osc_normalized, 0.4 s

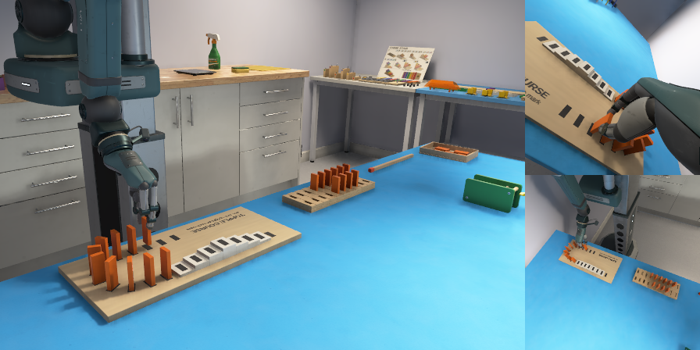R 69 397 72, 0 7 -100, 7 100 7, 7, tips 15 32 125, 15 65 126, 7 43 68. Base. Camera 483 1120 433, -68 -66 -31, -70 71 2

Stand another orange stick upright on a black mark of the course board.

[-0.001, 0.002, -0.047, 0.000, 0.000, 0.000, 1.00, 0.000, 0.000, 0.000, 0.000, 0.000, 0.000, 0.000, 0.000, 0.000, 0.000, 0.000, 0.000]
